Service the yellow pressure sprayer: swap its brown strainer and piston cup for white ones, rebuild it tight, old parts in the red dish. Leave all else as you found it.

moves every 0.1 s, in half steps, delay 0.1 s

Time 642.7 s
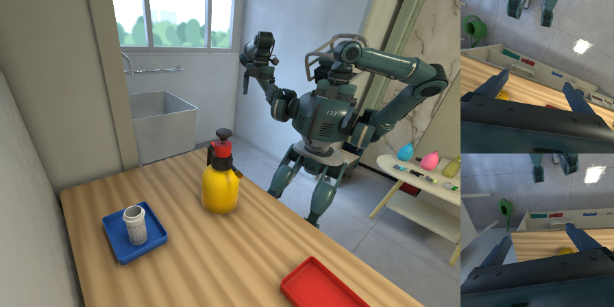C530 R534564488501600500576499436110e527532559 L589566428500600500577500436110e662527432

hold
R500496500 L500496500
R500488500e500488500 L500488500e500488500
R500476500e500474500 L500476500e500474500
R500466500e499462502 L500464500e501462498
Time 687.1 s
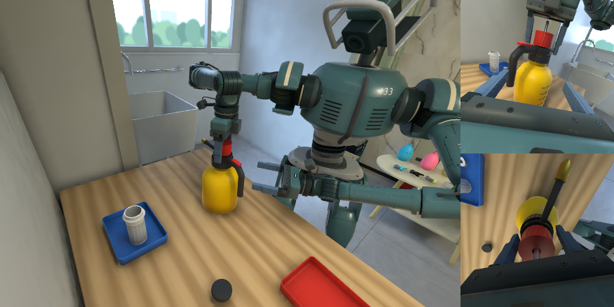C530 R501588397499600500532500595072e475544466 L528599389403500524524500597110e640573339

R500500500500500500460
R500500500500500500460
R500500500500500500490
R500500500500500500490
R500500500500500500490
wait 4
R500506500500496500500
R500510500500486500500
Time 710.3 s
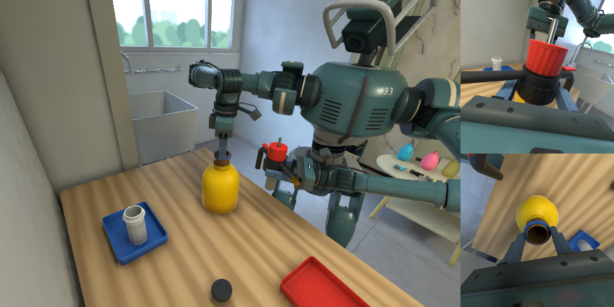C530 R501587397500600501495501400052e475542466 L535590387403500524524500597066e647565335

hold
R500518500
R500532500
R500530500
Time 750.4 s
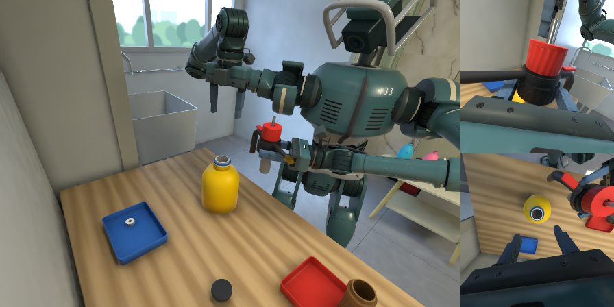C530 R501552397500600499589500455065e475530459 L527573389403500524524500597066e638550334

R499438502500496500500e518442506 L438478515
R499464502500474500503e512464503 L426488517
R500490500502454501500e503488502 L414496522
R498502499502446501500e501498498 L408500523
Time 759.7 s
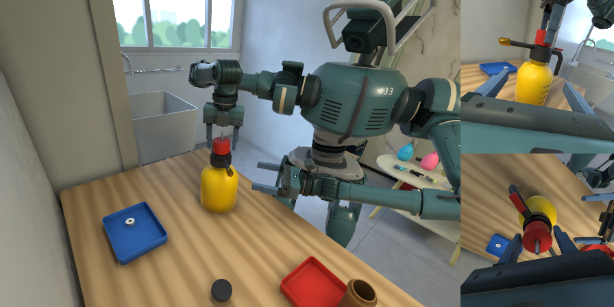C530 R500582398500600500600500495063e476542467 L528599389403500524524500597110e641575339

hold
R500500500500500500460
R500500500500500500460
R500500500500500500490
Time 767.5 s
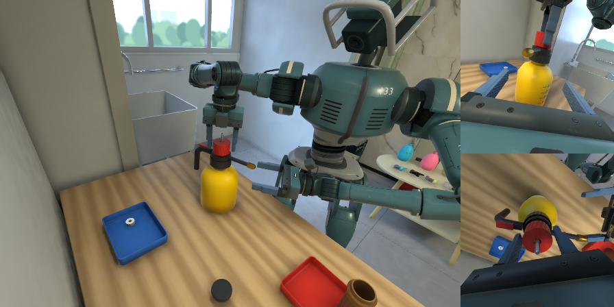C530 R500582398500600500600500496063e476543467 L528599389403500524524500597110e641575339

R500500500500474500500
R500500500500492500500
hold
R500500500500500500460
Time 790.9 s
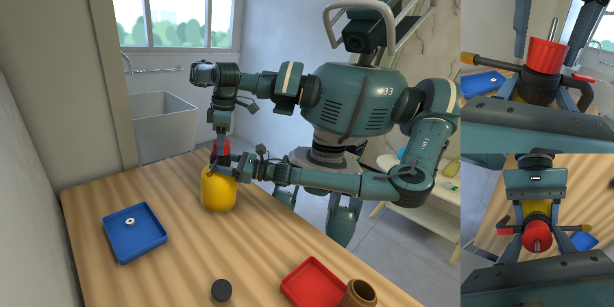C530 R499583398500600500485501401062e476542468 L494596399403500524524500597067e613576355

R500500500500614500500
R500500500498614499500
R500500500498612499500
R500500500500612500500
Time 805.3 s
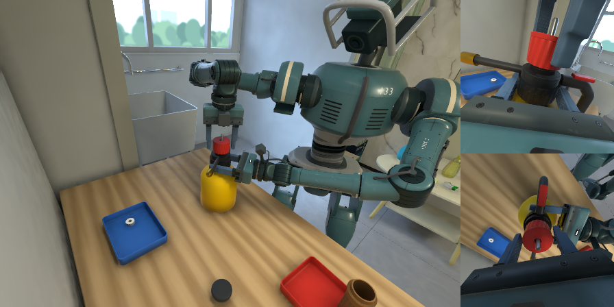C530 R499582398500600500599500511062e476542468 L494596399403500524524500597067e613576355

R502502501500516500500
R499500502500536500500
R499500502500564500500
R500500500500588500500
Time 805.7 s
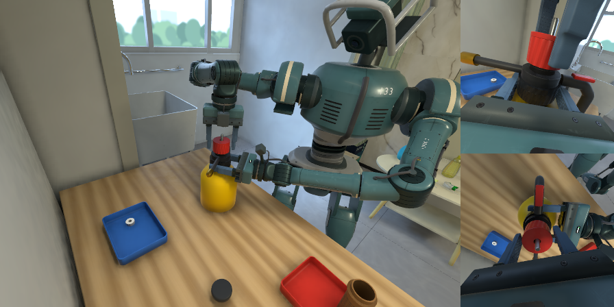C530 R499582398500600500600500499062e476542468 L494596399403500524524500597067e613576355

R501500498500598500500
R500500500500602500500
R500500500498602499500
R500500500498602499500
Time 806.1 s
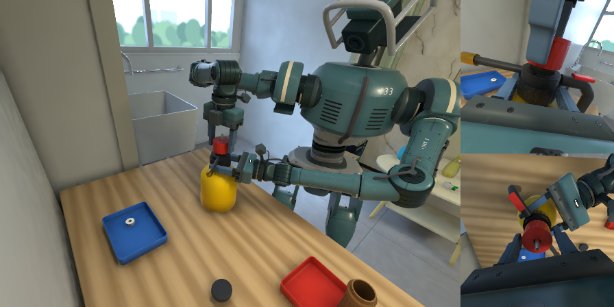C530 R499582398500600500576501435062e476542468 L494596399403500524524500597067e613576355

R500500500500600500500
R500500500500600500500
R500500500500602500500
R500500500498602499500
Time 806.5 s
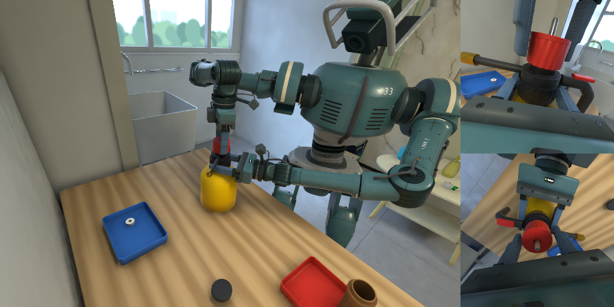C530 R499582398499600500512500401062e476542468 L494596399403500524524500597067e613576355

R500500500498602499500
R502500501500600500500
R500500500501600498500
R500500500499602497500
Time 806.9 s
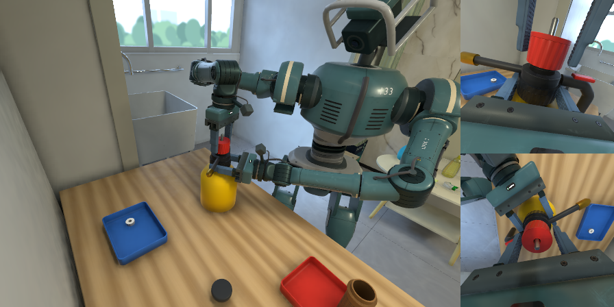C530 R499582398499600500441500419062e476541468 L494596399403500524524500597067e613576355

R500500500500602500500
R500500500500602500500
R500500500500602500500
R500498500500598500500
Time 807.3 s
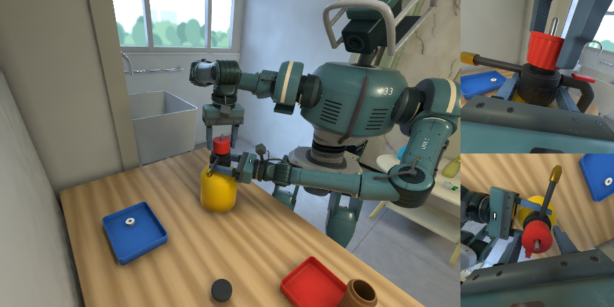C530 R499582398500600500402500481062e476541468 L494596399403500524524500597067e613576355

R500500500500576500500
R500500500500550500500
R500500500500526500500
hold
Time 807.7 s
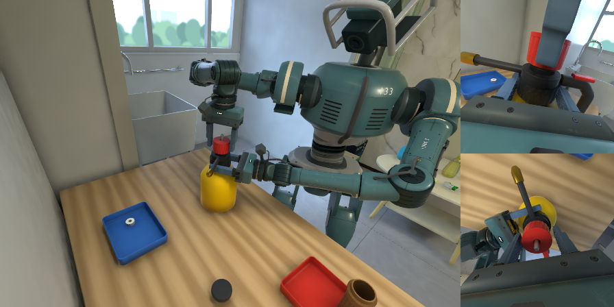C530 R499582398500600500407500537062e476541468 L494596399403500524524500597067e613576355

R500500500
R500500500500498500460
R500500500500500500460
R500500500500500500460
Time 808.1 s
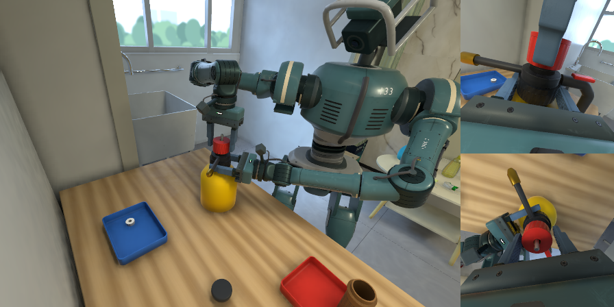C530 R499582398500600500408500540057e476541468 L494596399403500524524500597067e613576355

R500500500500500500490
R500500500500500500490
R500500500500500500490
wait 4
R500496500500484500500
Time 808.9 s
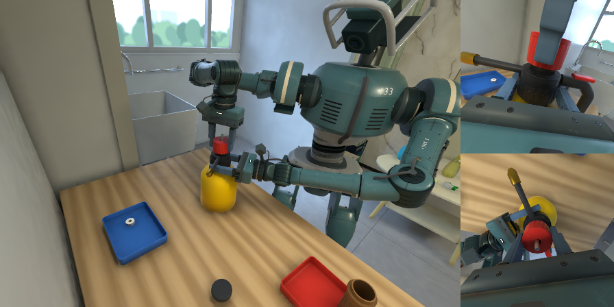C530 R499582398500600500408500540051e476542468 L494596399403500524524500597067e613576355

R500494500500462500500
R500494500500432500500
R500494500500408500500
R500494500500398500500
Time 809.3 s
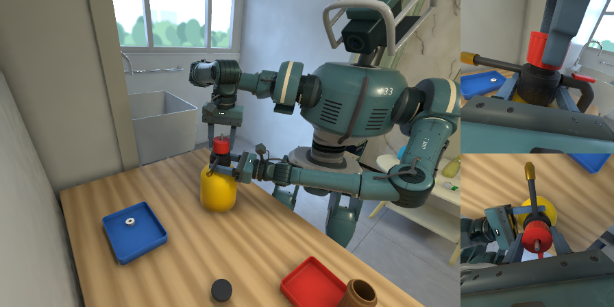C530 R499581398500600500400500505051e476542468 L494596399403500524524500597067e613576355

R500496500500396500500
R499496502499394502500
R499496502499394502500
R500494500500394500500
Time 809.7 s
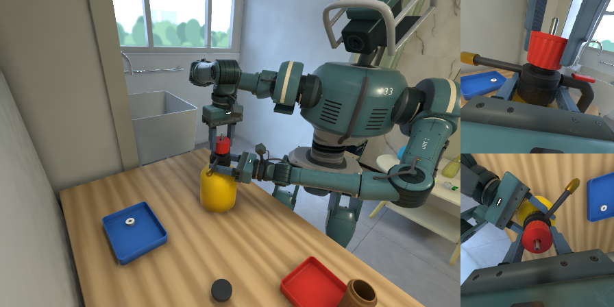C530 R499581398500600500425500433051e476541468 L494596399403500524524500597067e613576355

R500496500500394500500
R500496500499394502500
R500494500499394502500
R500494500499394502500
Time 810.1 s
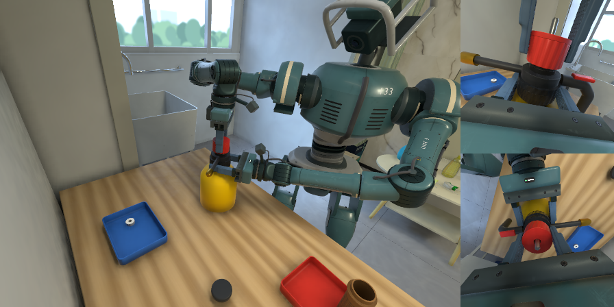C530 R499581398500600500494500400051e476541468 L494596399403500524524501597067e613576355

R500496500499394502500
R500496500499394502500
R500494500499394502500
R500494500500394500500
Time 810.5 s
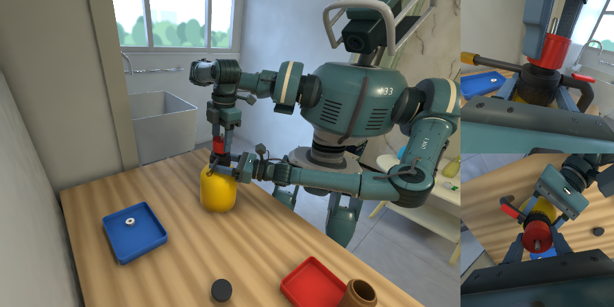C530 R500581398500600500566500425051e476541468 L494596399403500524524501597067e613576355

R500496500500394500500
R500502500502394501500
R500500500501400503500
R500494500500438500500
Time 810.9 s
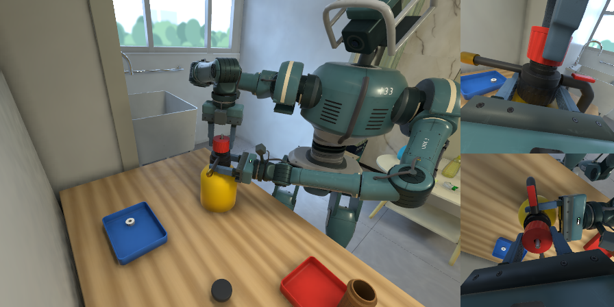C530 R499581398500600500600500493051e476542468 L494596399403500524524500597067e613576355

R499490502500478500500
R499492502
R500496500500500500500
hold
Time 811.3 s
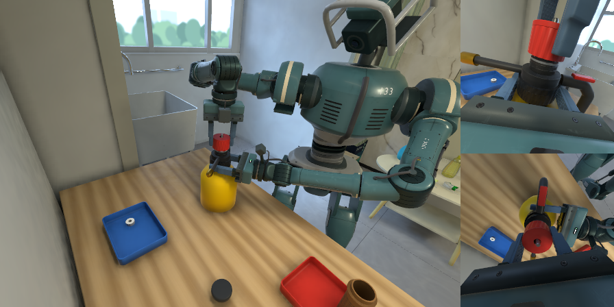C530 R499579398500600500599500511051e476542467 L494596399403500524524500597067e613576355

hold
R500488500 L500500500500500500517
R500476500
R500470500
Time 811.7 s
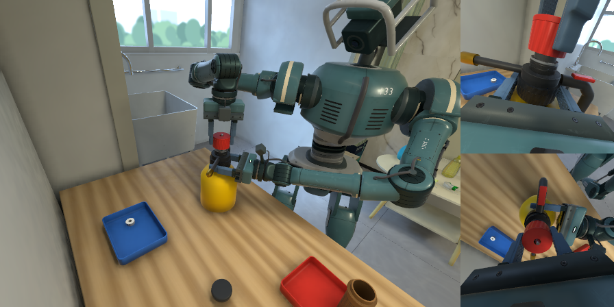C530 R499577398500600500599500511051e476543467 L494596399403500524524500597076e613576355

R500472500
R500472500
R500470500e495508476
R501470498e498488487 Le500500500
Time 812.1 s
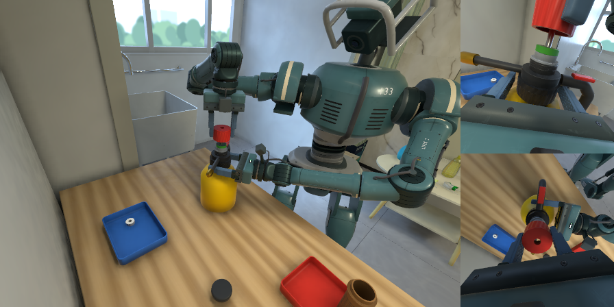C530 R499571398500600500599500512051e474548462 L494596399403500524524500597084e613576355

R503472499e499476495 Le500500500
R500476500e500476500 Le500500500
R499478502e500478500
R500478500e500478500 Le499500502
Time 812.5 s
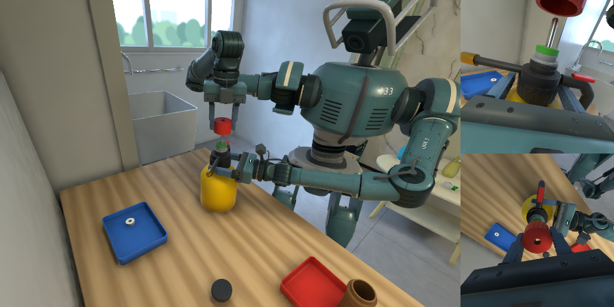C530 R499565398500600500599500511051e474544460 L494596399403500524524500597084e613576355

R500478500e500476500 Le498500499
R498476499e503478499
R500474500e501474498 Le498498499
R500476500e504476500
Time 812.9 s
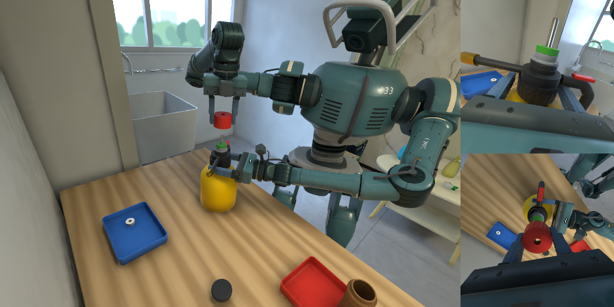C530 R499561398500600500599500511051e474540460 L494596399403500524524500597084e613576355

R500476500e504474500
R500476500e503478499
R500474496e503474495
R506462481501502503500
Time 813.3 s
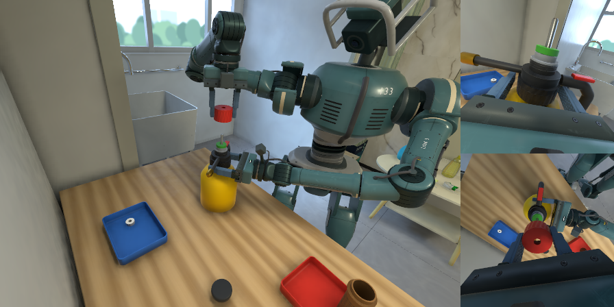C530 R500556398501600500599499511051e475535460 L494596399403500524524500597084e613576355

R513472461501506503500 L516500496
R518520444500506500500 L557498485
R520564433498506499500 L590492476
R523580428498504499500 L597482475
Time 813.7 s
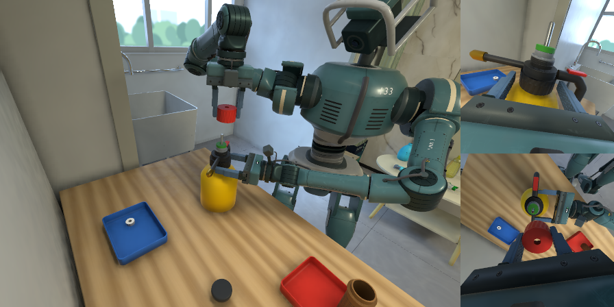C530 R502556389500600500600500508051e475528454 L502595397403500524524500597084e617575351

R523582428500504500500e501484450 L580462481500500500497
R523582428498506499500 L537432491
R522582430498506499500 L488422505500502500484
R522584430498504499500 L439446518e443452515
